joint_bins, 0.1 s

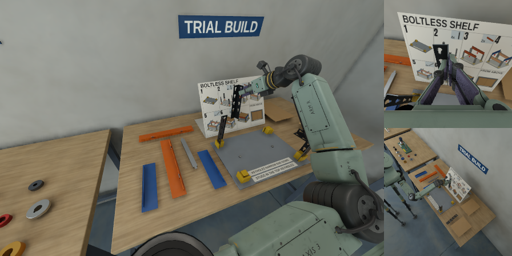R joints 94 91 -56 80 -78 73 -21, 707 -458 253, 79 8 -60, 12 -99 3, 2. Torso joints 617. Base. Head -20 39. Camera 237 -29 507, 73 -26 -63, -34 -94 0

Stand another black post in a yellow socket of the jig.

130 127 130 120 128 126 124 0 128 128 128 128 128 128
